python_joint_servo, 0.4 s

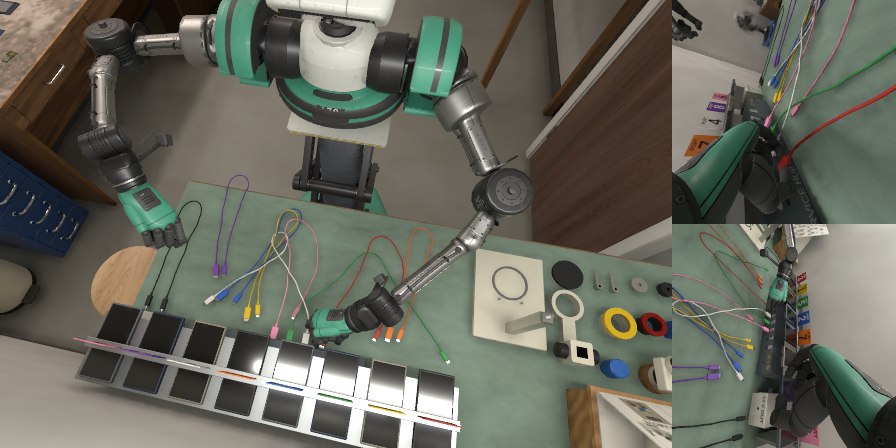R joints 58 84 -44 119 94 -56 -39, 478 -283 234, 34 -16 -93, 43 91 0, 14, tips 17 26 107, 17 67 108, 6 43 74, -10 40 66, -21 39 60. L joints 75 40 -89 81 105 -34 -83, 590 78 38, 49 -8 -87, 12 99 -3, 4, tips 17 -33 107, 18 -59 108, 6 -45 63, -11 -43 56, -22 -42 51. Torso joints 265. Base. Camera 673 130 909, -41 -9 -91, -20 98 0
right.servo_j([1.015, 1.464, -0.774, 2.083, 1.642, -0.986, -0.683])
right.gripper.move(0.014)
right.move_thumb(0.017, 0.026, 0.107)
right.move_index(0.017, 0.067, 0.108)
right.move_middle(0.006, 0.043, 0.074)
right.move_ring(-0.010, 0.040, 0.066)
right.move_little(-0.021, 0.039, 0.060)
left.servo_j([1.313, 0.703, -1.548, 1.413, 1.841, -0.592, -1.448])
left.gripper.move(0.004)
left.move_thumb(0.017, -0.033, 0.107)
left.move_index(0.018, -0.059, 0.108)
left.move_middle(0.006, -0.045, 0.063)
left.move_ring(-0.011, -0.043, 0.056)
left.move_little(-0.022, -0.042, 0.051)
torso.move(0.265)
base.move(0.000, 0.000, 0.000)

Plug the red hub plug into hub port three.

right.servo_j([1.016, 1.461, -0.775, 2.081, 1.641, -0.987, -0.683])
right.move_thumb(0.017, 0.027, 0.107)
right.move_index(0.017, 0.068, 0.108)
left.servo_j([1.309, 0.689, -1.538, 1.386, 1.851, -0.603, -1.466])
left.gripper.move(0.000)
left.move_thumb(0.017, -0.037, 0.104)
left.move_index(0.019, -0.053, 0.105)
left.move_ring(-0.011, -0.044, 0.056)
